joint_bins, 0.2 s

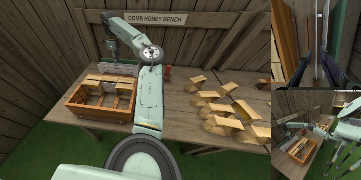R joints 6 108 -88 54 -76 102 -40, 824 242 155, 0 0 -100, 100 0 0, 26. Torso joints 611. Base. Head 8 49. Camera 233 11 518, 65 9 -75, 14 -99 0

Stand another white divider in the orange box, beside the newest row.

130 124 127 132 126 124 130 56 128 128 128 128 128 128
